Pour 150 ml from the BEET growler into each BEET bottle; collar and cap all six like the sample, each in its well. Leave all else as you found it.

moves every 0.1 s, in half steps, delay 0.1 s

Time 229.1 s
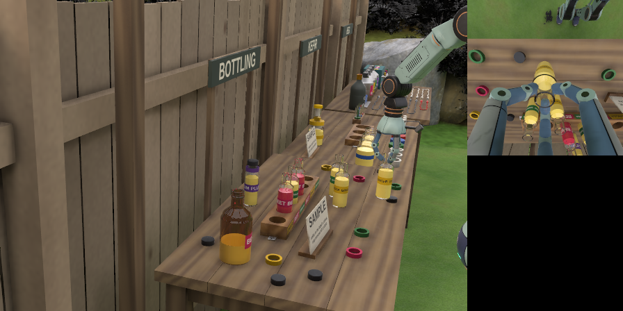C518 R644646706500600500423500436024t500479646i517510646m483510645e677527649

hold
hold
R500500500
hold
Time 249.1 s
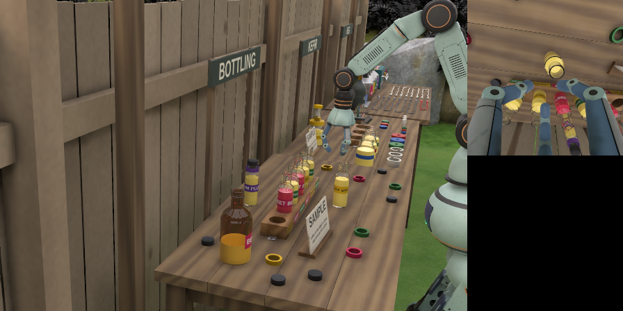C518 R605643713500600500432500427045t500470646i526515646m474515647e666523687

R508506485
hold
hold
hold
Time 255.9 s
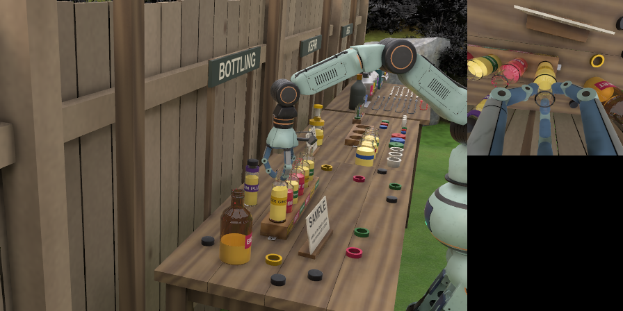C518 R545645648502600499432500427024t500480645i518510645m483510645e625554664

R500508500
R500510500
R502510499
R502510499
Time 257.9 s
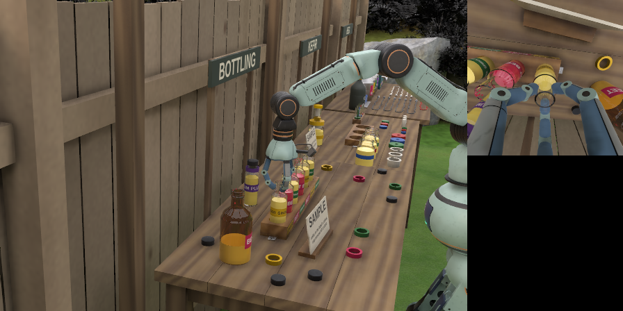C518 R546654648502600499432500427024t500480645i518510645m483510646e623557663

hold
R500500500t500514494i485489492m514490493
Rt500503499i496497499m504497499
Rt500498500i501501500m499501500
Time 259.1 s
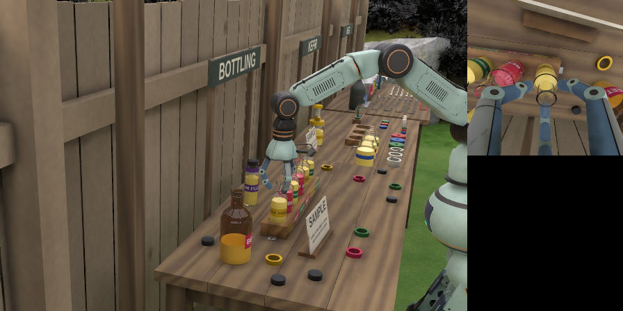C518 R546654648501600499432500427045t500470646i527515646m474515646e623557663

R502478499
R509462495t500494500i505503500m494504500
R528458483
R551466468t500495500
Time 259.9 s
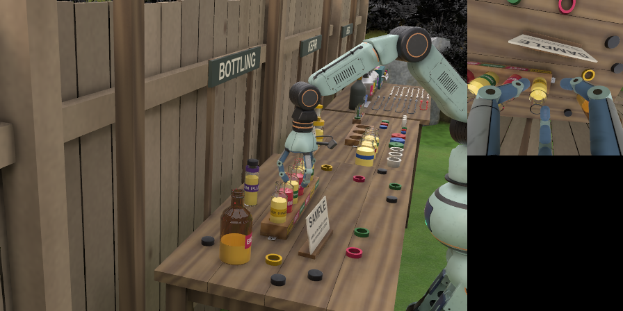C518 R565645636501600500432500427057t500463647i532518646m468519646e637541659

R588526446
R583534450500500500500
R578546453
R572558455
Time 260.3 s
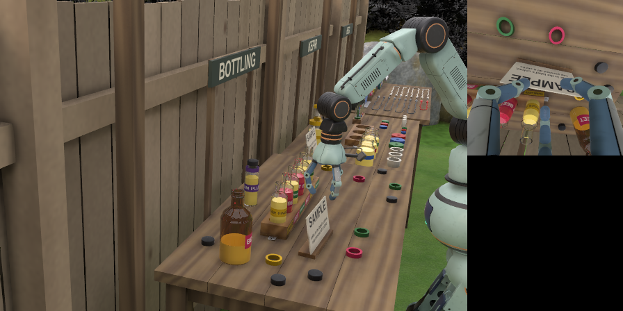C518 R582652626500600500432500427057t500463647i532518646m468519646e644537655

R561572460
R551580470
R542584474
R533580479
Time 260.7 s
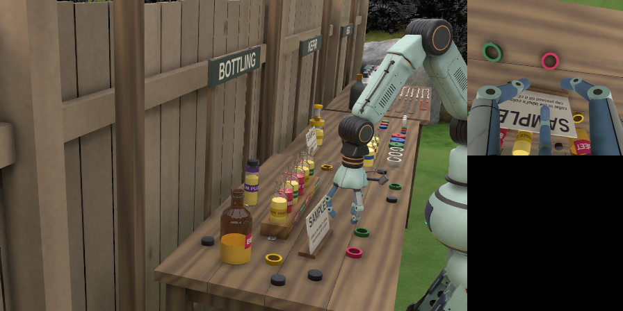C518 R595668618501600500432501427057t500463647i532518646m468519646e642541647

R523560487
R517540493
R507518496
hold
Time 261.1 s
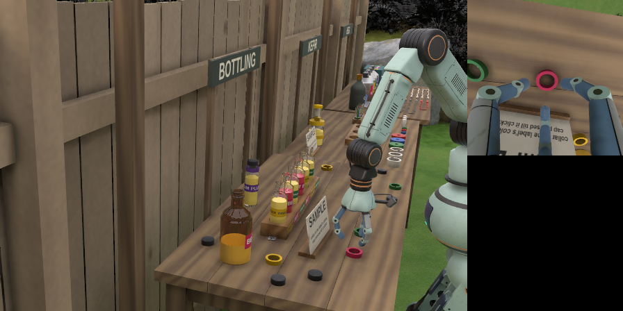C518 R599680615501600500432501427057t500463647i532518646m468519646e638545644

hold
R499518498501500502500
R499538496
R499544496
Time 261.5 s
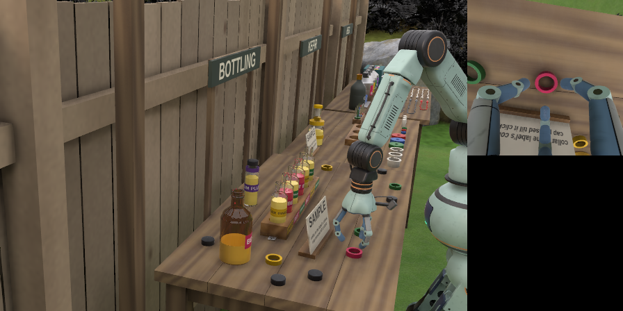C518 R599683615500600500432500427057t500463647i532518646m468519646e637548642

R499538498
R500520500
R500506500
hold
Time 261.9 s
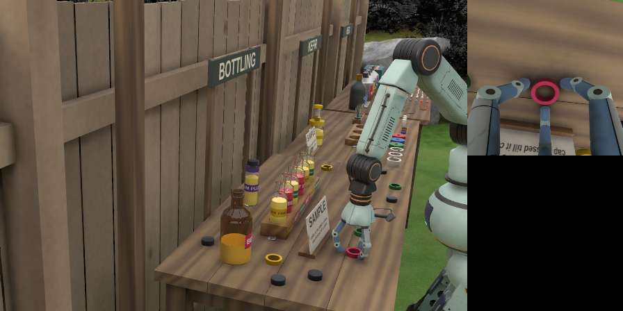C518 R599689615500600500432500427057t500463647i532518646m468519646e634551641

Rt500506500i495498500m505497500
Rt500512500i490495500m510494500
Rt500508500i493496500m507496500
Rt500504499i495497499m505497499
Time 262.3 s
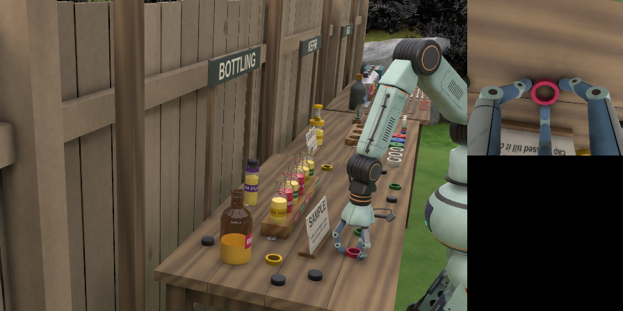C518 R599689615500600500432500427043t500471647i526515647m474515647e634551640

Rt500507497i491494496m509495496
Rt500511495i486492494m514492494
Rt500510496
Ri487493495m512493495
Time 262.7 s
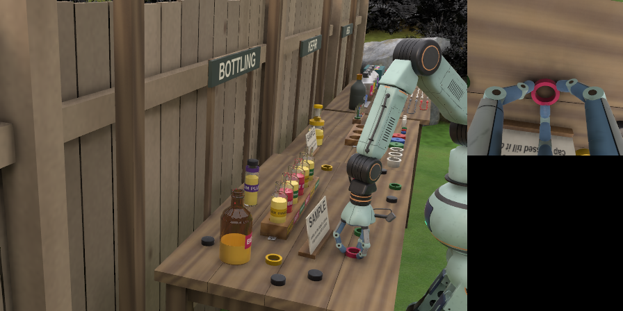C518 R599689615500600500432500427041t500472646i525514646m475515646e634551641

hold
hold
R497476503
R494450508
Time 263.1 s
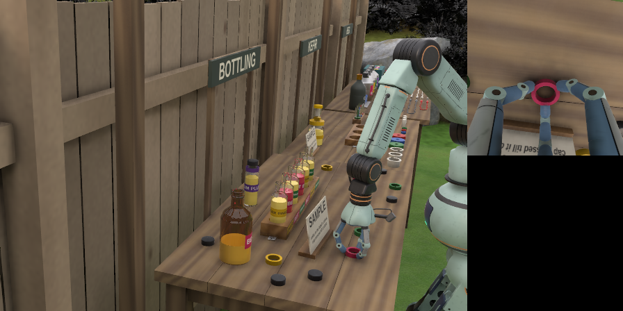C518 R599689615500600500432500427041t500472646i525514646m475515646e635550641

R485424519500502500500
R477408528
R471400534500504500500
R467400537
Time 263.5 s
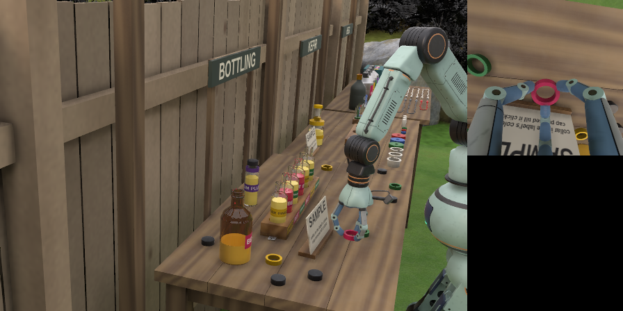C518 R594668620499600500431500428041t500472646i525514646m475515646e643539650

R460408546500504500500
R452420554500504500500
R442436564500504500500
R434448572500506500500
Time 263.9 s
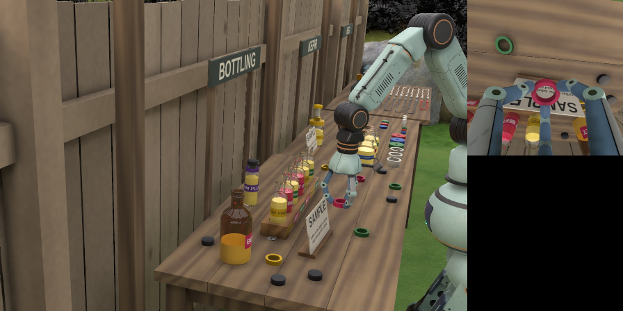C518 R586652630499600499429499430041t500472646i525514646m475515646e647534659

R430462580502506499500
R430472580502506499500
R427478583502506499500
R429484582500506500500
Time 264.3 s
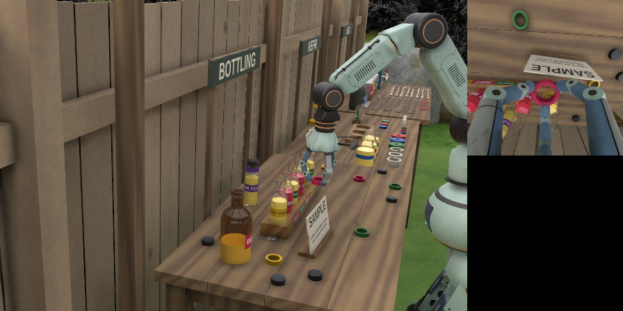C518 R571643648500600500426500433041t500472646i525514646m475515646e642537666

R430496580
R434504577501504502500t500509497i487494495m511492495
R447508560502504501500
R466510538
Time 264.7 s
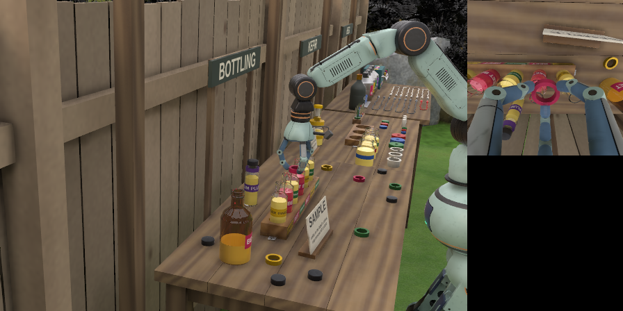C518 R556643665500600499423500436041t500472646i525515646m475514646e633544672

R483506520
hold
R500500500501502502500
hold
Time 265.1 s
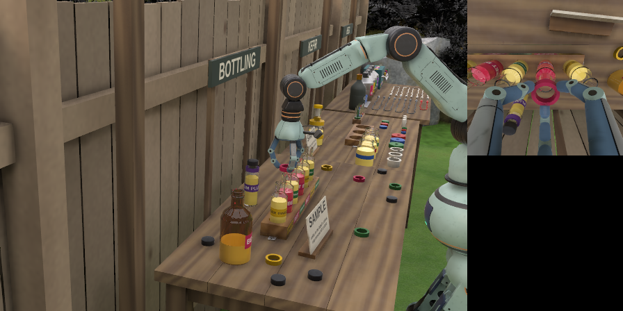C518 R553644669500600500423500436041t500472646i525515646m475514646e632545673

hold
hold
R502504499
R502508499
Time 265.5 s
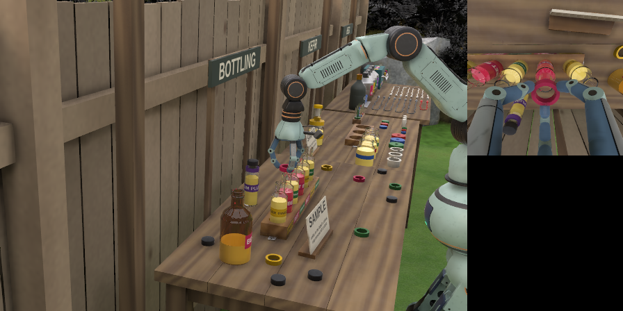C518 R553644669500600500423500437041t500472646i525515646m475514646e632545673

R500510500499500498500
R499512498
R500512500
R502512499
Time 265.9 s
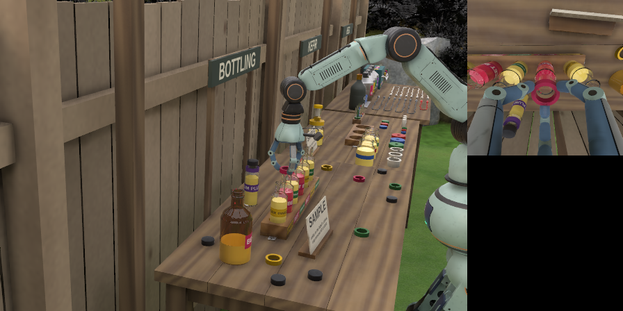C518 R553646668501600500423500437041t500472646i525515646m475514646e631546673

R500512500
R500512500
R500512500i488492495m513493495
R500510500
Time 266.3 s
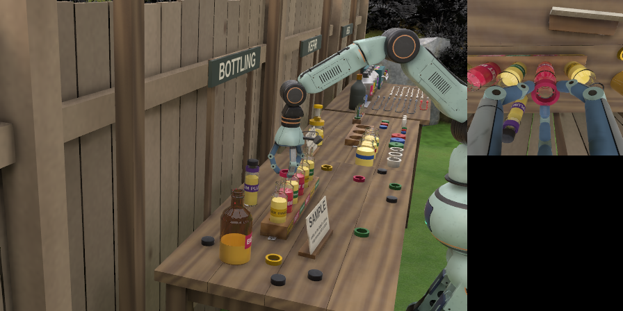C518 R553649668500600500423500437041t500472646i525515646m475514646e630547673

R500510500
R500510500
R500512500
R500512500
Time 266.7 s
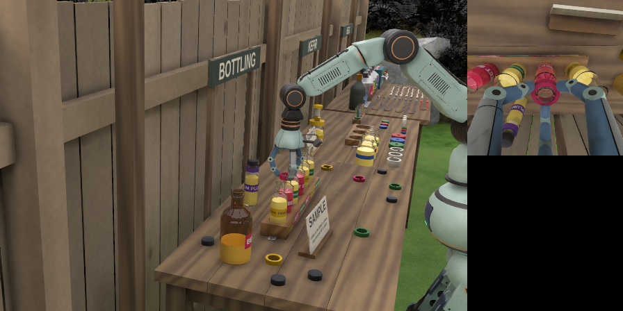C518 R553651668500600500423500437041t500472646i525514646m475514646e629548673

R500512500
R500512500
R500512500
R500510500
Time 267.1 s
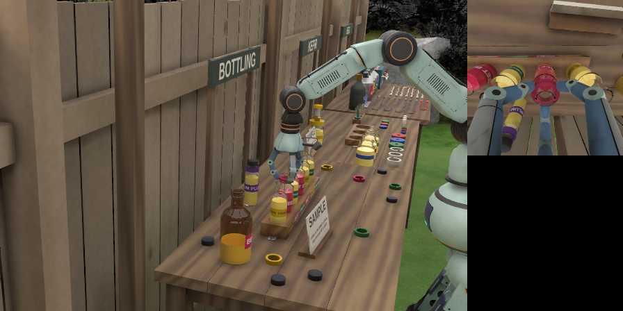C518 R553654668501600500423500437041t500472646i525514646m475514646e628549673

R500510500
R500510500
R500508500
hold
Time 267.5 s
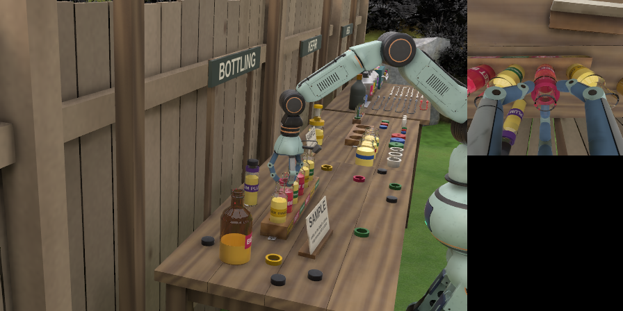C518 R553656668500600500423500437041t500472646i525514646m475514646e628550673

R500500500i487494495m511492496
hold
hold
hold
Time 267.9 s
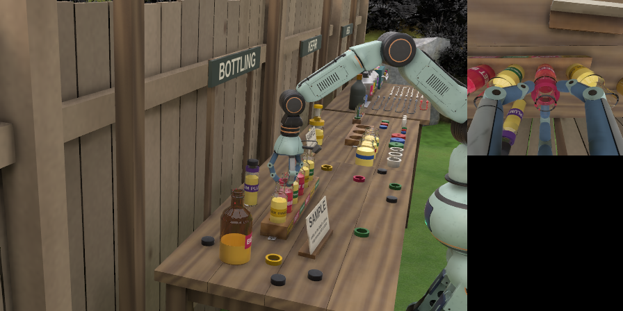C518 R553656668500600500423500437041t500472646i525515646m475514646e628550673

hold
hold
Rt500507498i491495497m509494497
Rt500502499i497498499m503498499
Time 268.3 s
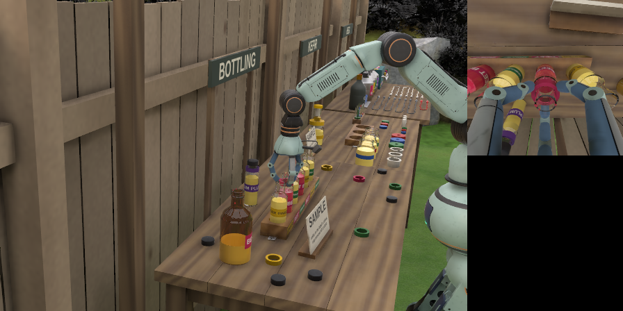C518 R553656668500600500423500437041t500472646i524515646m475514646e628550673

Rt500499500i501501500m499501500
Rt500497500i503502500m497502500
Rt500495500i504502500m496502500
Rt500492500i506503500m494503500
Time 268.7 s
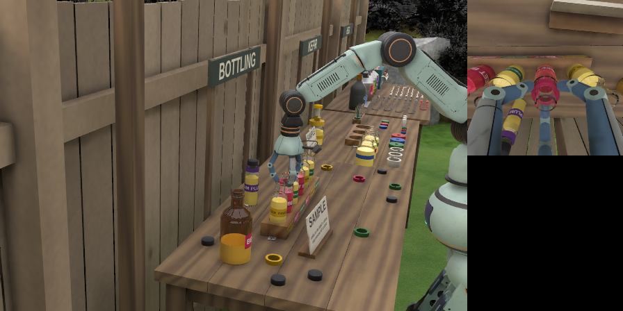C518 R553656668500600500423500437046t500470646i527516646m473515646e628550673

Rt500494500i504502500m496502500
Ri503501501
hold
hold
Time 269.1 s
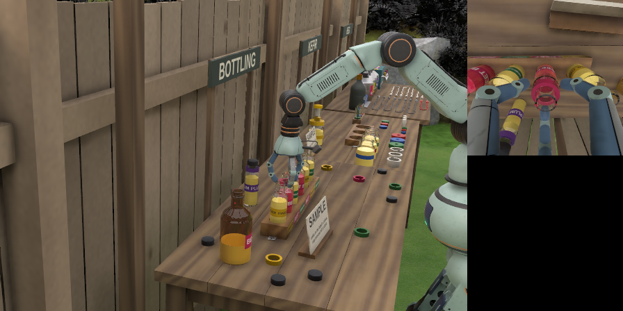C518 R553656668500600500423500437057t500463646i532518646m468518646e628550673

R500496500m500501500
R500478500
R504458499
R521442494
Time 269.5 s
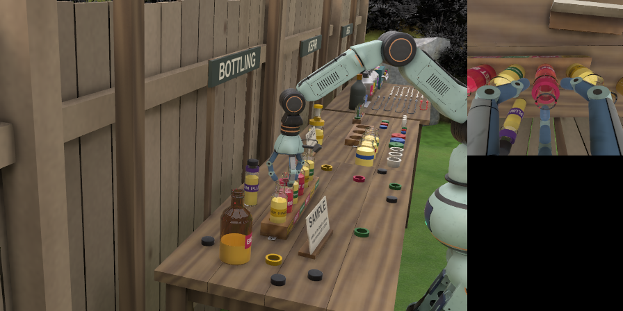C518 R553651668500600500423500437058t500463646i532518647m468519646e630548673

R541438490
R562456483
R579484478
R581520477
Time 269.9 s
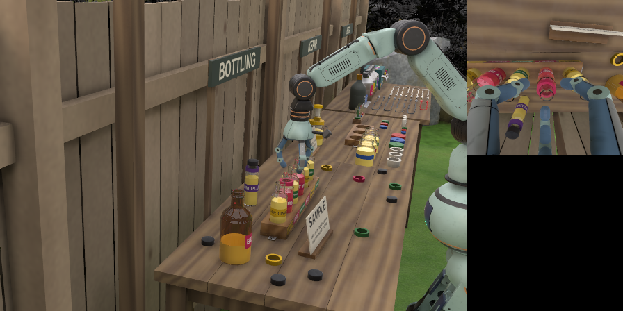C518 R564642665500600500423500437058t500463646i532518647m468519646e641537672

R578546476
R580562475
R581564477
R579562478
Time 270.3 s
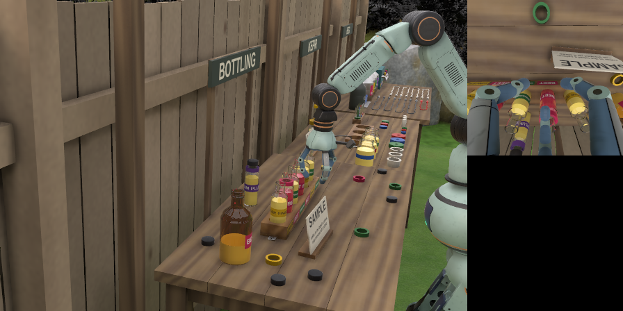C518 R581652660500600500423500437058t500463646i532518647m468519646e646533670

R579564478
R579564478
R579562478
R575562477
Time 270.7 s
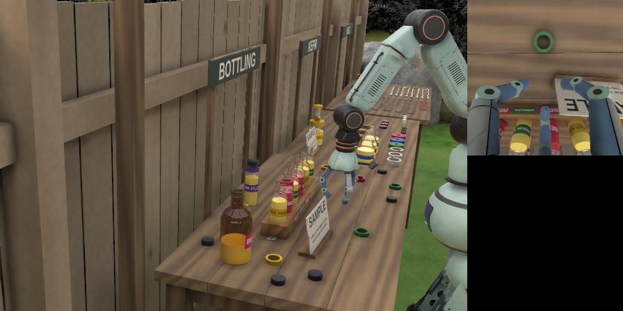C518 R599666655500600500423500436058t500463646i532518647m468519646e647533667

R569560479
R552548484
R533534492
R516518497
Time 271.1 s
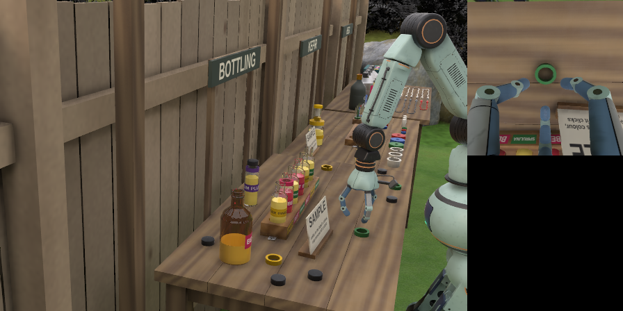C518 R613679651500600500423500436058t500463646i532518647m468519646e643536663

hold
hold
hold
hold
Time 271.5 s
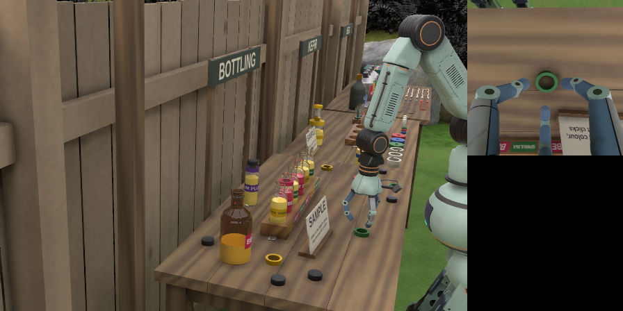C518 R613680651500600500423500436058t500463646i532518647m468519646e643536663

hold
R498500501
hold
R500502500
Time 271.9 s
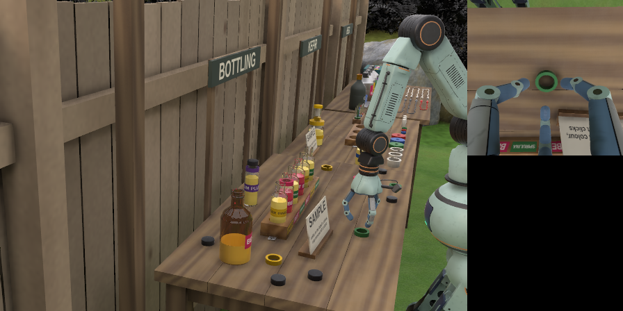C518 R613680651500600500423500436058t500463646i532518647m468519646e642536663

hold
hold
R501518496501500502500
R502538493
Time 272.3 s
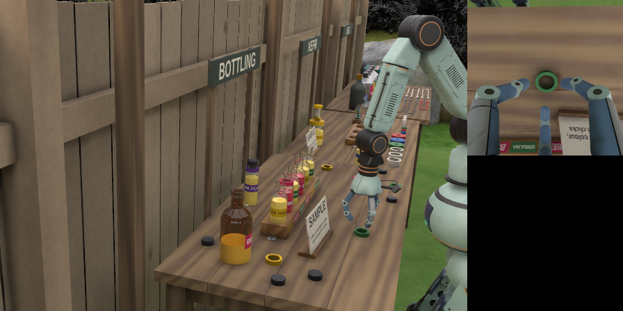C518 R613680651500600500423500437058t500463646i532518647m468519646e641537662

R501544496
R499538498
R500522500
hold
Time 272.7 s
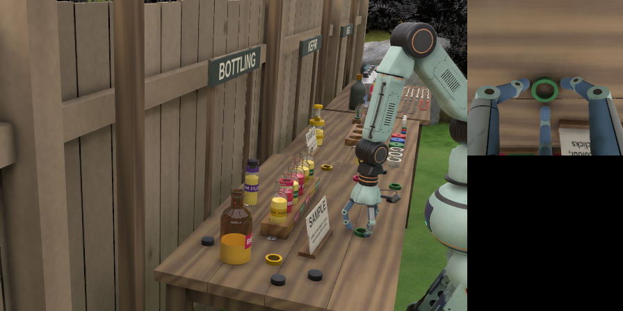C518 R613689650500600500423500436058t500463646i532518647m468519646e635543660

hold
Rt500505501i495497500m504497501
R500500500t500511501i489494500m509494501
Rt500511500m510494500
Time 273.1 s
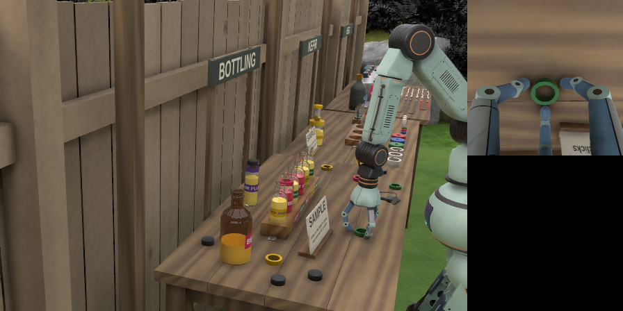C518 R613689650500600500423500436053t500466647i530517647m470517647e635543660

Rt500504499i494497499m506497499
Rt500507497i490495496m510495496
Rt500511495i485492493m514492493
Rt500511496m514492494
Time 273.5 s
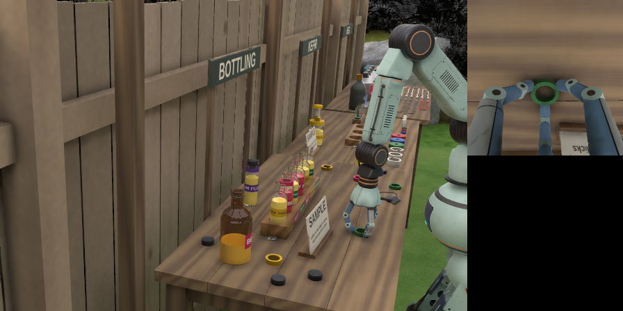C518 R613689650500600500423500436041t500472646i524514647m475514647e635543660

hold
hold
R497482503
R490460507
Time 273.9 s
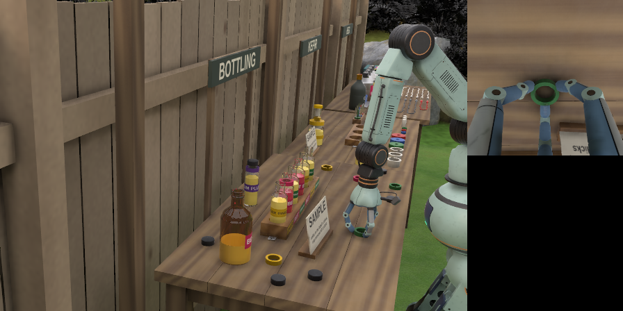C518 R613688650500600500423500436040t500472646i524514646m475514646e636542661

R474444518
R459438529
R447432537
R443430540
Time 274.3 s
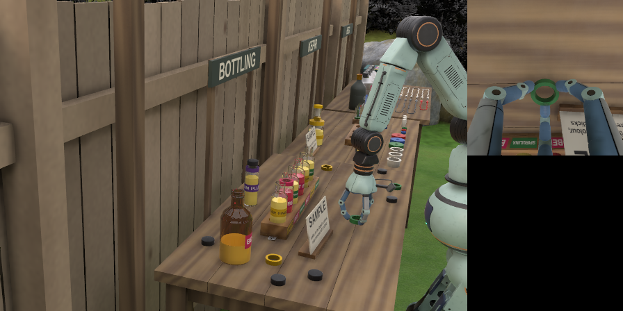C518 R607676655500600500423500436040t500472646i524514646m475514646e644535667

R440432543
R436436545
R434438545
R435438547
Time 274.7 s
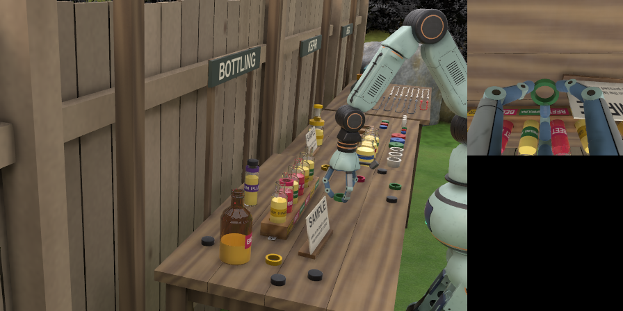C518 R591660666500600500423500436040t500472646i524514646m475514646e648532673

R435438547
R434440545
R431446548
R430456551
